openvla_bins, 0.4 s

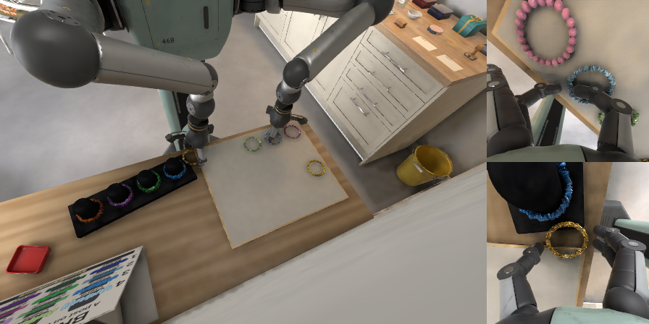R -178 -27 786, -27 56 78, -53 -77 37, 78, tips 0 -49 145, 23 47 147, 0 47 147, -23 102 129. L 128 -125 896, -5 39 92, -39 84 -38, 16, tips 0 17 129, 23 -100 131, 0 -16 130, -23 -103 129. Base. Camera 713, 9 -50 -86

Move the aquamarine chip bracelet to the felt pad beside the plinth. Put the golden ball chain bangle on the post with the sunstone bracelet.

128 129 130 128 128 128 103 128 133 128 128 120 128 128 123 128 128 128 128 129 130 131 128 129 128 4 128 125 128 128 128 128 128 134 128 128 128 128 128 128 128
